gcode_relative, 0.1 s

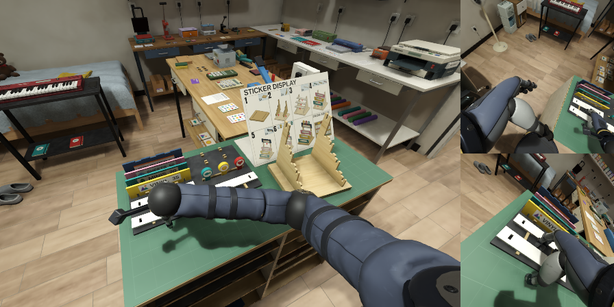R 519 37 28, 0 0 -100, 100 10 0, 62, tips 15 7 125, 23 86 126, 6 83 125, -10 40 66, -22 40 59. L 376 333 361, 24 -58 -77, -59 -72 36, 96, tips 15 12 123, 21 -106 124, 4 -106 125, -13 -107 122, -28 -104 102. Base. Head -20 41. Camera 129 -28 573, 71 -25 -66, -34 -94 0

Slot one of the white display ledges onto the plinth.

T1 G91 G1 X0.0 Y0.0 Z0.0 A0.0 B0.0 C0.0 S54.9
T1 M100 (thumb) 0.0 1.1 0.0
T1 M100 (index) 0.0 -1.3 0.0
T1 M100 (middle) 0.0 -1.5 0.0
